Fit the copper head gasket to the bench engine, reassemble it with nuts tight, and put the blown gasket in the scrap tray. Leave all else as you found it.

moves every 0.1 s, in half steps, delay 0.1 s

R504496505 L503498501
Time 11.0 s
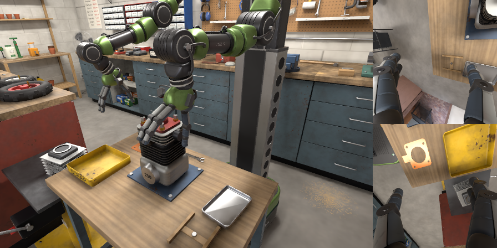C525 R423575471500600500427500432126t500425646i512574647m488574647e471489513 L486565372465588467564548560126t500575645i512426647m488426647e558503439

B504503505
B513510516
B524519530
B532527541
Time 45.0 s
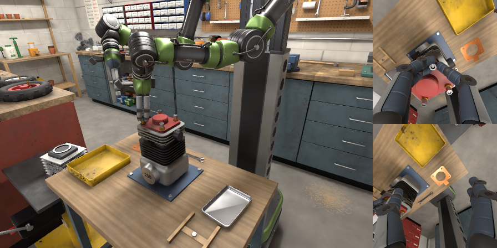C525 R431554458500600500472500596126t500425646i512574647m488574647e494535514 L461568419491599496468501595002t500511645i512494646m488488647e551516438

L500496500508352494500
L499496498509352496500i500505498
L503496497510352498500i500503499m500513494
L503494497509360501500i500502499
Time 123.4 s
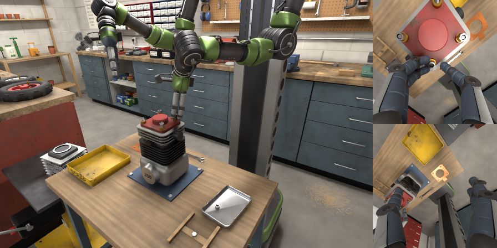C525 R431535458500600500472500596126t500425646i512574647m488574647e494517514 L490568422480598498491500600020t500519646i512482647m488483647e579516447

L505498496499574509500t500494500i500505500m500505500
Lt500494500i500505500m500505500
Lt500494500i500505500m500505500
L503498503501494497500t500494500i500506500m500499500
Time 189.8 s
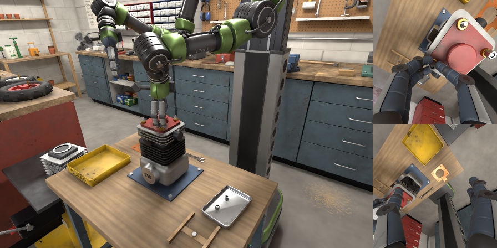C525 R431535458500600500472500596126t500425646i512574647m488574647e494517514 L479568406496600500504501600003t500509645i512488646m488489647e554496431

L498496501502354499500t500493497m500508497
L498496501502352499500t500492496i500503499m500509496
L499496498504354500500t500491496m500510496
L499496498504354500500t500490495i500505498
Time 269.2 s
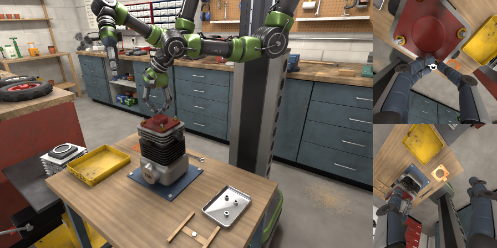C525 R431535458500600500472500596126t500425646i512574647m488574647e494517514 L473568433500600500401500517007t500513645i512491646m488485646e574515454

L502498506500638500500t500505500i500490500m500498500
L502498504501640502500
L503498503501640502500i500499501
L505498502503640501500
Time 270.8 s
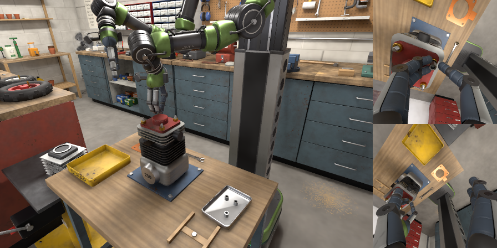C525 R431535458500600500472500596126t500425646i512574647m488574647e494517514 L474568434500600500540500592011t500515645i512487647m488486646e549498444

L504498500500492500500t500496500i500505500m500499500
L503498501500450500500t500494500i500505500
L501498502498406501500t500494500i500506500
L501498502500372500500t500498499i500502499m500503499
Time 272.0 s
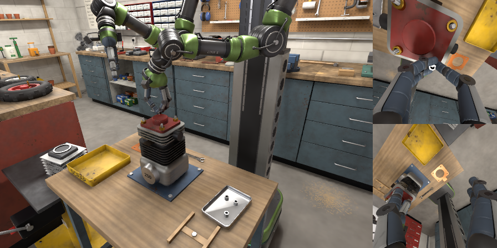C525 R431535458500600500472500596126t500425646i512574647m488574647e494517514 L473568432501600500404501528000t500508644i512498644m488489646e572514452

L505494502500442504500
L503494503
hold
hold
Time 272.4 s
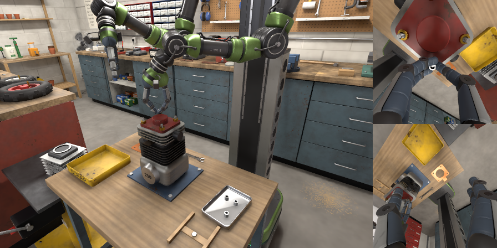C525 R431535458500600500472500596126t500425646i512574647m488574647e494517514 L473568432499600500400500493000t500508644i512498644m488489646e575516455

hold
L504496505499504498500t500490495i500503498m500508496
L504496505499508498500t500498498i500496500m500502498
L504496505500520500500t500507500i500488502m500496500
L504496505500534500500t500510501i500486502m500494501
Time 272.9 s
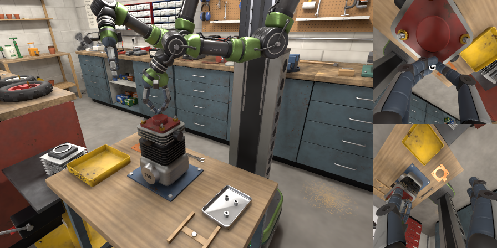C525 R431535458500600500472500596126t500425646i512574647m488574647e494517514 L473568432500600500400500494000t500509644i512497644m488489646e575515455

L505496507500568500500t500510502i500484503m500493501
L505498507499602498500t500505501i500485502
L502498506498626501500i500492501m500498500
L502498504500636500500i500499500
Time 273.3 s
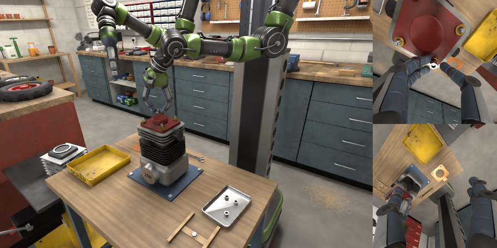C525 R431535458500600500472500596126t500425646i512574647m488574647e494517514 L474567433501600500403501525020t500519646i512482647m488482647e573515453

L501498502501640502500i500503500m500501500
L503498501503640501500
L505496502503640501500
L508496503502632499500i500501500
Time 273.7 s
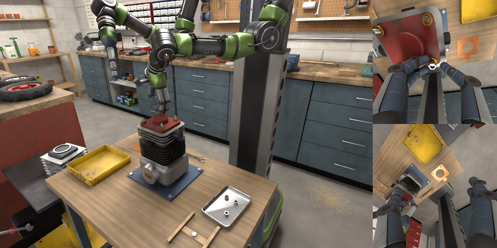C525 R431535458500600500472500596126t500425646i512574647m488574647e494517514 L474568433500600499448501586020t500519645i512482647m488482647e564509448

L508496503502596499500
L505496502502554499500
hold
hold
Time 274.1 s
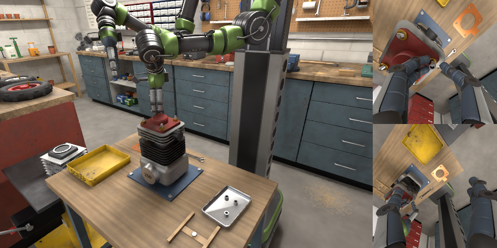C525 R431535458500600500472500596126t500425646i512574647m488574647e494517514 L474567434500600500506500600019t500519645i512482647m488483647e555502445

L504498500
hold
L504498500500522500500t500495500i500505500m500505500
L504498498498562501500
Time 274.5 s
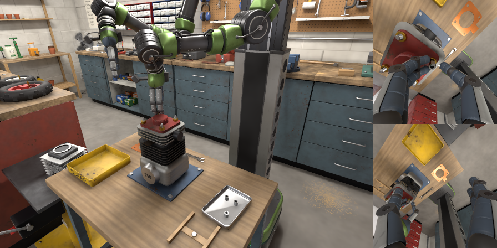C525 R431535458500600500472500596126t500425646i512574647m488574647e494517514 L474567434500600500508500600019t500519645i512482647m488483647e554502444

L504498498500578500500t500495500i500505500m500505500
L504498500500562500500t500495500i500505500m500505500
Lt500495500i500505500m500502500
L504498500500506500500t500495500i500505500m500500499
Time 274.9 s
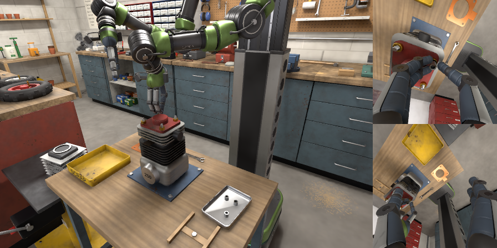C525 R431535458500600500472500596126t500425646i512574647m488574647e494517514 L474567433500600500540500592008t500513645i512488647m488487647e549497444

L503498501500472500500t500500499i500505500
L501498502500426500500t500499499i500501499m500502499
L501498502500386500500t500493497i500503498m500507498
L501498502501364502500t500488495i500506497m500510497
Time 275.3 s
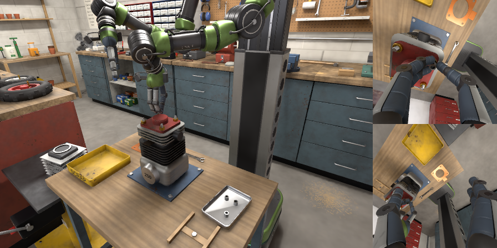C525 R431535458500600500472500596126t500425646i512574647m488574647e494517514 L474567433500600499531500595005t500512645i512492647m488487646e550498444

L501496502501356502500t500486494i500507497m500513496
L500496500501352502500t500486494m500513495
L501496497501352502500
L501496497501352502500i500503499m500514494
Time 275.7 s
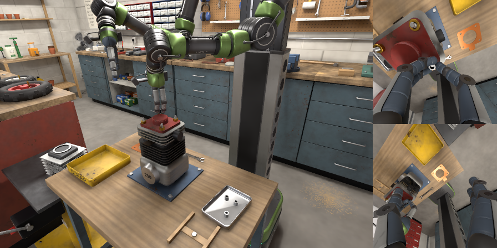C525 R431535458500600500472500596126t500425646i512574647m488574647e494517514 L473567433501600499456501590000t500509645i512496645m488488647e563508447

L504496498502352504500
L504496498500352504500
L504496498500376504500
L504496500499422503500
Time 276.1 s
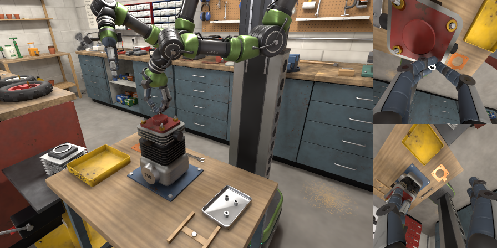C525 R431535458500600500472500596126t500425646i512574647m488574647e494517514 L473567433501600500404501528000t500509645i512497645m488488647e573514452

L505496502499464503500
hold
hold
hold
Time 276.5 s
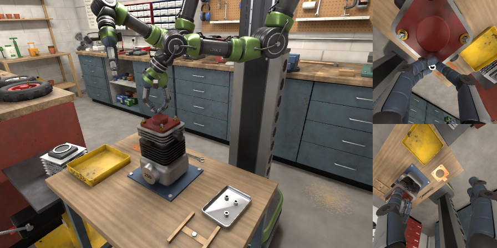C525 R431535458500600500472500596126t500425646i512574647m488574647e494517514 L473567432500600500400500494000t500509645i512497645m488488647e575515455

L504496505498502501500t500490495i500501499m500510496
L504498505500508500500t500497499i500501500m500504499
L504498505500518500500t500501500i500499500m500499500
L504498505499536498500t500502500i500498500m500498500
L504498505499568498500t500503500i500496500m500497500
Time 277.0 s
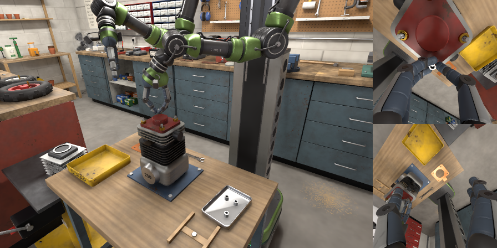C525 R431535458500600500472500596126t500425646i512574647m488574647e494517514 L473567432499600500400499497001t500510645i512496645m488487647e575516455

L503498507499602498500t500504500i500495500m500496500
L503498507500626500500t500507500i500488501m500495500
L503498507500638500500t500505500i500486502m500498500
L504498505501642502500i500487502
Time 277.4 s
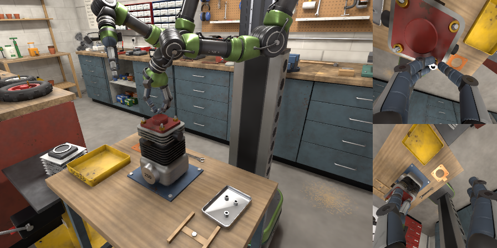C525 R431535458500600500472500596126t500425646i512574647m488574647e494517514 L473567433501600499409501542011t500515645i512490645m488483647e572514452

L505498502501642502500i500494501
L505498502503640501500i500501500
L505496502502632499500
L505496502502596499500
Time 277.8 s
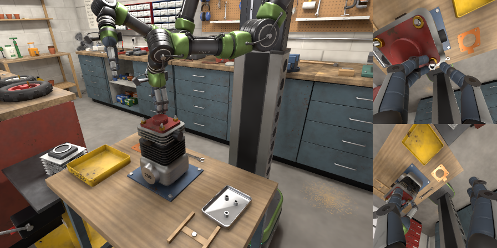C525 R431535458500600500472500596126t500425646i512574647m488574647e494517514 L474568434500600499466501594020t500518645i512480647m488483647e562507447

L505496502502554499500
hold
hold
hold
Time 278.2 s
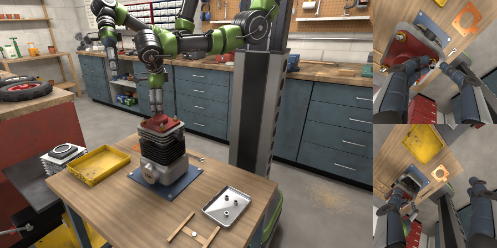C525 R431535458500600500472500596126t500425646i512574647m488574647e494517514 L474567434500600500508500600019t500518645i512482646m488483647e555502444

hold
L504498498500542500500t500495500i500505500m500506500
L504498498500576500500
L504496498500576500500t500495500i500505500m500506500
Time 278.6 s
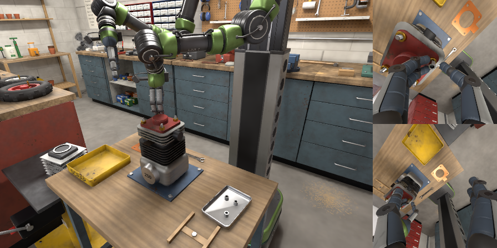C525 R431535458500600500472500596126t500425646i512574647m488574647e494517514 L474568434500600500512500599017t500517645i512483646m488484647e554501444

Lt500495500i500505500m500501500
Lt500495500i500505500
L505498502500492500500t500499500i500505500m500500499
L503498501498450501500t500498499i500501500m500503499
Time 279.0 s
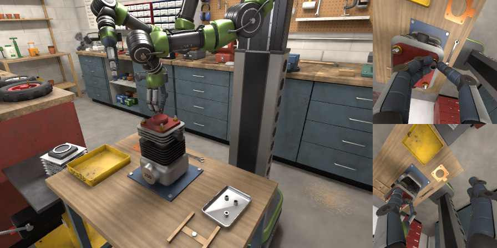C525 R431535458500600500472500596126t500425646i512574647m488574647e494517514 L474567433500600500543500590006t500512646i512489647m488487647e548497444

L501498502498406501500t500495498i500502499m500507498
L501498502500372500500t500492497i500504498m500509497
L501498502503358501500t500491496i500505497m500510496
L499496503501354502500t500491496
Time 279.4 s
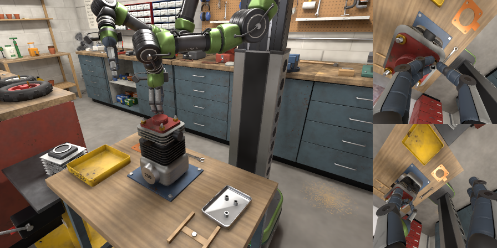C525 R431535458500600500472500596126t500425646i512574647m488574647e494517514 L474567433500600499505501600003t500510645i512491646m488488647e555502445

L500496500501354502500i500505498
L499496498501352502500m500507498
L501496497502352504500
L501496497499352503500
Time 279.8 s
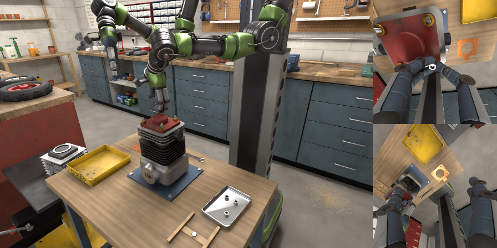C525 R431535458500600500472500596126t500425646i512574647m488574647e494517514 L473567433501600499430501571001t500509645i512492646m488490646e567511449

L504494498499362503500
L502496499499400503500
L503498501500444504500
L503498501
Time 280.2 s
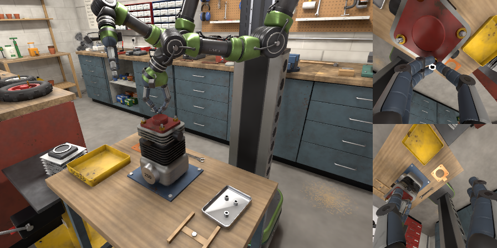C525 R431535458500600500472500596126t500425646i512574647m488574647e494517514 L473567433501600500400501503001t500509645i512492646m488491646e574515454

L503498501498494501500
hold
hold
hold
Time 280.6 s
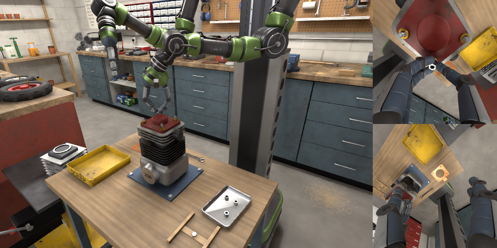C525 R431535458500600500472500596126t500425646i512574647m488574647e494517514 L473567432499600500400499493001t500509645i512492646m488490647e575516455

L504500500500504500500t500496499i500503499m500503499
L504500500500508500500t500501500i500501500m500501500
L504502500500518500500t500502500i500499500m500499500
L503500503500534500500t500502500i500497500m500497500
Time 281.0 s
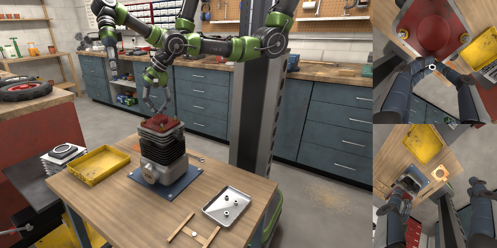C525 R431535458500600500472500596126t500425646i512574647m488574647e494517514 L473567432500600500400500495002t500510645i512491646m488490647e575516455

L503500503499568498500t500503500i500496500m500495500
L502498506499602498500t500506500i500493500m500493500
L502498506500626500500t500506500i500492500
L504498505503636501500i500495500
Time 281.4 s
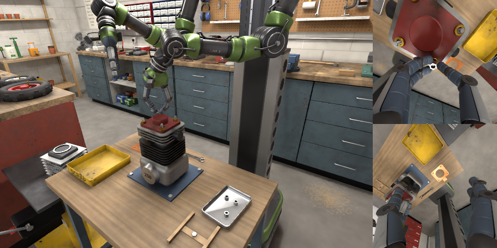C525 R431535458500600500472500596126t500425646i512574647m488574647e494517514 L473567433501600499403501525010t500514645i512487646m488486647e573515453

L503498503503640501500
L505496502503640501500t500501500
L505496502501640502500
L505496502503632501500
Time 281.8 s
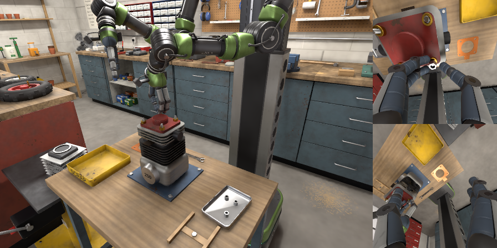C525 R431535458500600500472500596126t500425646i512574647m488574647e494517514 L474568434501600499448501586018t500518645i512482646m488482647e564509448

L505496502502596499500
L505496502502554499500
hold
hold
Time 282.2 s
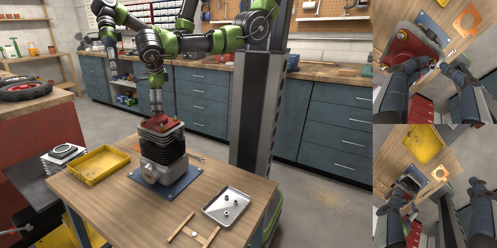C525 R431535458500600500472500596126t500425646i512574647m488574647e494517514 L474567434500600500506500600019t500518645i512482646m488482647e555502444

hold
hold
L504498498498542501500t500496500i500504500m500506499
L504498498498576501500m500506499
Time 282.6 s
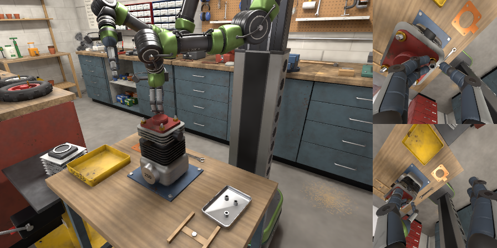C525 R431535458500600500472500596126t500425646i512574647m488574647e494517514 L474567434500600500508500600019t500518645i512482646m488482647e554502444

L504496498500576500500t500496500i500504500m500505500
L504496500501548497500t500496500i500504500m500504500
Lt500496500i500504500m500504500
Lt500496500i500504500m500499500
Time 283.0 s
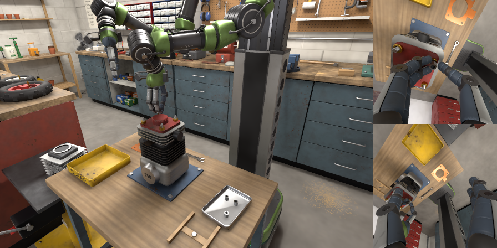C525 R431535458500600500472500596126t500425646i512574647m488574647e494517514 L474567433500600500542500591009t500513645i512487646m488488647e549497444

Lt500496500i500504500
L503498501500494500500t500501500i500504500
L503498503498472501500i500505500
L502498504498446501500i500505500
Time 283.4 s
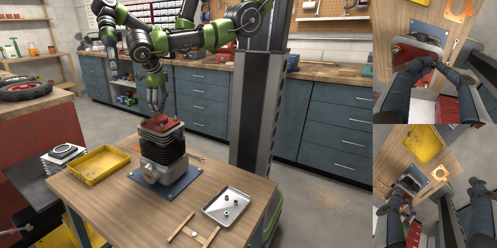C525 R431535458500600500472500596126t500425646i512574647m488574647e494517514 L474567433501600500544500590005t500510646i512490647m488487647e548496444

L502498504501426502500t500497499i500501499m500502499
L501496502501416502500t500494498i500502498m500504498
L503496501501414502500t500494498i500502498m500505498
L501496502501412502500
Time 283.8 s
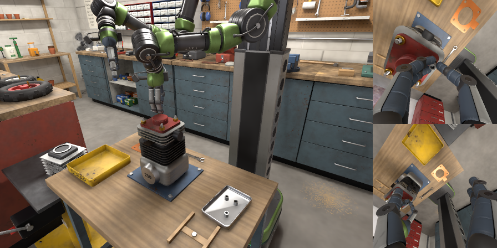C525 R431535458500600500472500596126t500425646i512574647m488574647e494517514 L474567434500600499511501599003t500510645i512493646m488487646e554501444

L501496502501414502500i500503499m500505499
L500496500501414502500t500495498m500506498
L500496500501414502500i500504498
L500496500501418502500t500494498
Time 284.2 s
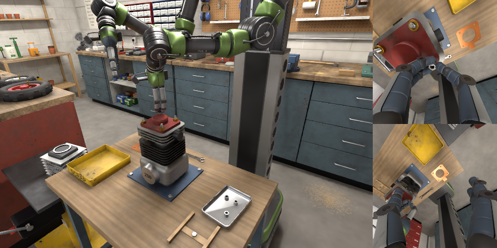C525 R431535458500600500472500596126t500425646i512574647m488574647e494517514 L473566434500600499463501593002t500509645i512493646m488488646e562507446

L503492501500440500500
L503490501
L503486501i500505498m500506498
L503486501
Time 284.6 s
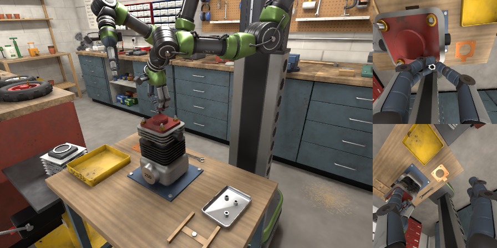C525 R431535458500600500472500596126t500425646i512574647m488574647e494517514 L473566433500600500432500573001t500509645i512493646m488488646e567511449

L503488501
L504492500
hold
hold
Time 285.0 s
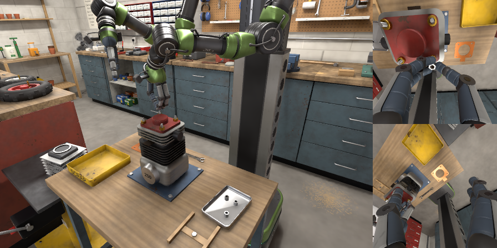C525 R431535458500600500472500596126t500425646i512574647m488574647e494517514 L473564434500600500431501572001t500509645i512493646m488488646e567511449

hold
hold
L514486486501490502500
L527476467501478502500
L551476440500458500500
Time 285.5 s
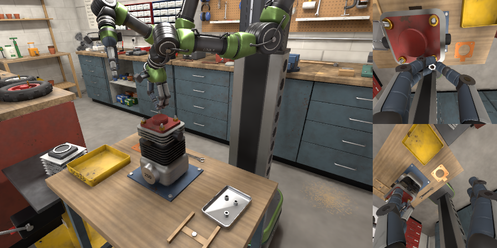C525 R431535458500600500472500596126t500425646i512574647m488574647e494517514 L474563433500600500429500571001t500509645i512493646m488488646e568511449

L569486417500444500500
L582496401500432500500
L588502394500428500500
L588512394498428501500
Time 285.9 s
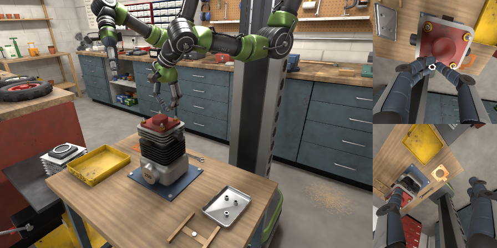C525 R431535458500600500472500596126t500425646i512574647m488574647e494517514 L484561420500600500411500546001t500509645i512493646m488488646e576515448

L584524395498430501500
L582542401498432501500
L577558405500436500500t500494497i500504499
L574574413499440498500
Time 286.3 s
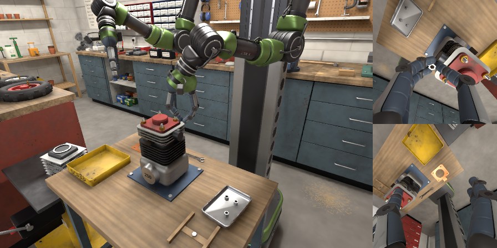C525 R431535458500600500472500596126t500425646i512574647m488574647e494517514 L498565403500600500400499508001t500509645i512493646m488488646e587519449

L568588419499446498500
L562596426497450499500
L556604433498454501500
L555606436498456501500
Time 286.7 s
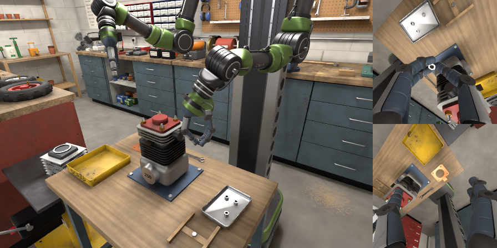C525 R431535458500600500472500596126t500425646i512574647m488574647e494517514 L509580389500600500403500477001t500508644i512493646m488488646e592520449

L554608436498456501500
L554608436498456501500
R503498501 L554608436498458501500
L554606436498458501500
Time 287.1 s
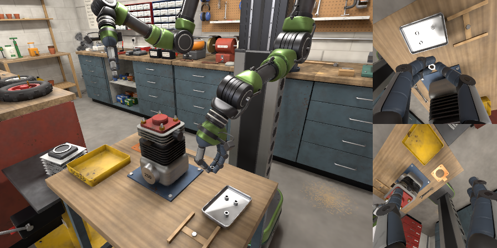C525 R431535458500600500472500596126t500425646i512574647m488574647e494517514 L517597379500600500412500453001t500508644i512493646m488488646e593520446

L551600440498460501500
L543584452497466499500
L533562465497474499500
L521538478498484501500
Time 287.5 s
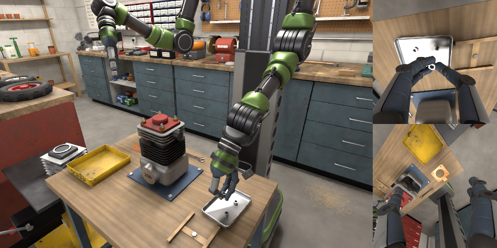C525 R431535458500600500472500596126t500425646i512574647m488574647e494517514 L525614370500600500424500435001t500508644i512493646m488488646e589517440

L512520488500492500500
L507508495500496500500
hold
hold
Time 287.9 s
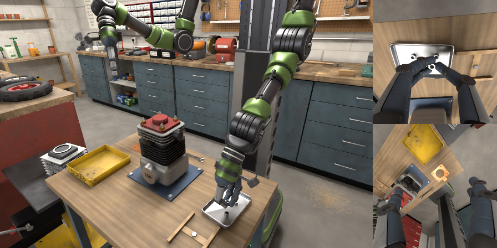C525 R431535458500600500472500596126t500425646i512574647m488574647e494517514 L527617367500600500427500431001t500508644i512493646m488488646e587516436

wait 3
L501498502
L499496503
hold
hold
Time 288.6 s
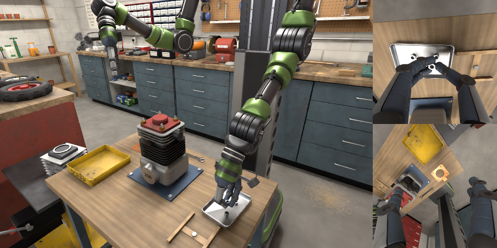C525 R431535458500600500472500596126t500425646i512574647m488574647e494517514 L527617367500600500427500431001t500508644i512493646m488488646e587516436

hold
L500522500
L499544498
L499554498500502500500
L502544499
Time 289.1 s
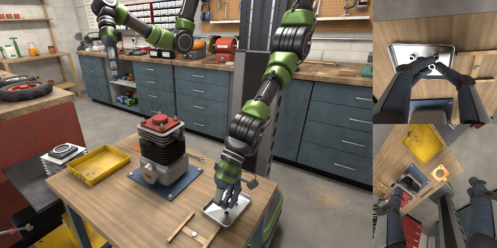C525 R431535458500600500472500596126t500425646i512574647m488574647e494517514 L527620367500600500427500431001t500508644i512493646m488488646e585514433

L503526501
Li500501500m500507497
Li500502500m500506498
hold
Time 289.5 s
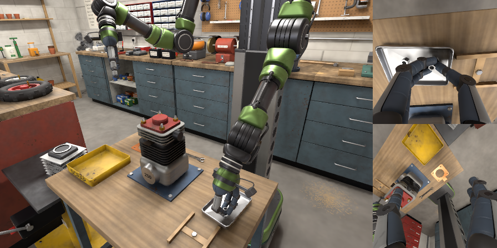C525 R431535458500600500472500596126t500425646i512574647m488574647e494517514 L525624366500600499427499432000t500508644i512495644m488488646e578509426

L510514509
hold
hold
L507492506
